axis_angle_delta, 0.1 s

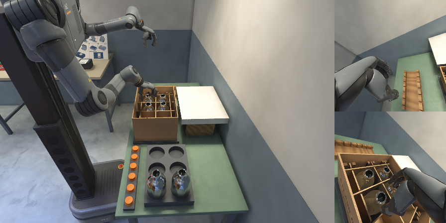R 412 80 229, 0 0 -100, 93 37 0, 61, tips 17 8 123, 27 86 125, 6 86 125, -13 40 67. L 479 401 452, 1 0 -100, -90 -43 -1, 44, tips 17 -16 124, 26 -77 124, 6 -77 125, -13 -40 66. Base. Camera 332 -850 832, 17 77 -61, 98 -21 1

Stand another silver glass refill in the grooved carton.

right position: -0.1 -5.5 1.6; rotation: 0.00 0.00 1.00 3.5; gripper: 6.3; thumb: 0.1 -0.1 0.0; index: 0.0 0.0 0.0; middle: 0.0 0.1 0.0; ring: 0.0 0.0 0.0
left position: 0.0 -0.1 0.0; gripper: 4.5; thumb: 0.0 0.0 0.0; index: 0.0 0.0 0.0; middle: 0.0 -0.1 0.0; ring: 0.0 0.0 0.0
base: 0.0 0.0 0.0
